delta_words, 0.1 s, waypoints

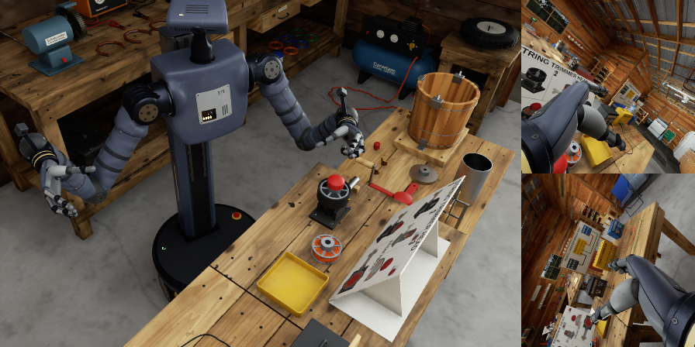R -419 802 811, 97 -3 -25, -23 25 -94, 96, tips 15 -12 123, 21 106 124, 4 106 125, -13 107 122, -28 104 102. L 234 826 1015, -68 5 -73, -68 31 66, 96, tips 15 12 123, 23 -106 124, 6 -106 125, -10 -39 70, -22 -38 62. Base. Camera 1971, 2 67 74, 100 -3 0

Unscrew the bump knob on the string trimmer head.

R right 0 L right 2 down 3 away 3 tipaway 2 tipright 1 close 7t500491501i500512501m500509500r500499496l500499497 B500500499
